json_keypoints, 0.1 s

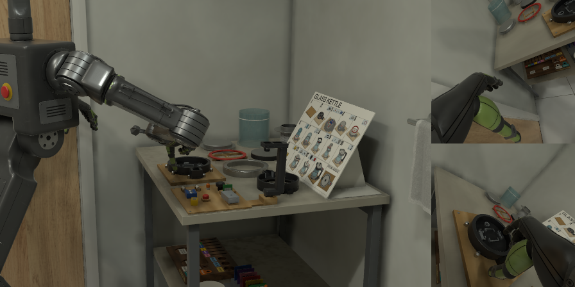R 509 -152 63, 37 7 -92, 90 21 38, 51, tips 15 1 125, 15 92 126, 6 43 75, -10 40 66, -21 39 60. L 445 288 118, -2 2 -100, -97 22 2, 96, tips 15 12 123, 21 -106 124, 4 -106 125, -13 -107 122, -28 -104 102. Base. Camera -1010 -1511 623, 76 60 -24, 62 -78 0
{"right": {"points": [464.2, -161.2, 173.4, 477.0, -160.0, 48.9, 541.2, -144.8, 76.1], "thumb": [15.2, 1.3, 124.6], "index": [15.5, 92.0, 125.6], "middle": [6.1, 43.1, 74.8], "ring": [-10.2, 40.5, 65.8], "little": [-21.4, 38.7, 59.7]}, "left": {"points": [446.9, 285.5, 237.7, 388.6, 300.8, 118.8, 501.6, 274.7, 116.6], "thumb": [15.1, 12.0, 123.1], "index": [21.1, -105.7, 124.2], "middle": [4.0, -106.2, 125.3], "ring": [-12.5, -106.9, 121.6], "little": [-28.2, -104.4, 102.2]}, "base": [0.0, 0.0, 0.000]}

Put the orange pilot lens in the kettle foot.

{"right": {"points": [462.7, -176.0, 180.0, 477.5, -174.1, 57.5, 530.0, -163.5, 77.3], "thumb": [15.2, 12.7, 124.6], "index": [15.5, 80.9, 125.6], "middle": [6.1, 43.2, 74.9], "ring": [-10.2, 40.5, 65.6], "little": [-21.1, 38.7, 59.7]}, "left": {"points": [446.9, 285.4, 237.7, 388.7, 300.7, 118.8, 501.7, 274.7, 116.6], "thumb": [15.0, 12.0, 123.1], "ring": [-12.6, -106.9, 121.5]}, "base": [0.0, -0.1, 0.000]}
